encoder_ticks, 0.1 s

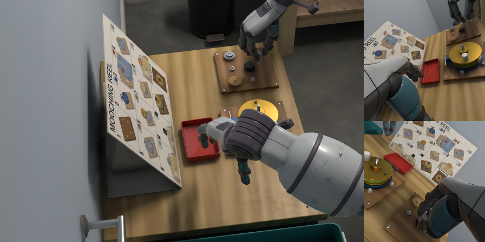R joints 138 24 -89 116 69 -72 64, 647 154 95, 0 0 -100, 83 56 0, 7, tips 21 41 153, 35 68 155, 9 69 154. L joints 3 89 49 100 110 -73 -29, 633 565 122, 0 0 -100, -78 63 0, 119, tips 21 14 152, 30 -129 154, 5 -130 154. Torso joints 272. Camera 399 1415 1311, 24 -60 -76, -95 -30 -6
3616,2316,1032,3364,2832,1230,2772,7,21,41,153,35,68,155,9,69,154,2086,3064,2605,3185,3298,1216,1715,119,21,14,152,30,-129,154,5,-130,154,272

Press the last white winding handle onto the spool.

3627,2225,1045,3310,2839,1210,2799,0,23,57,148,31,58,152,8,62,151,2085,3063,2604,3186,3298,1218,1715,119,22,15,152,30,-129,153,5,-130,154,274
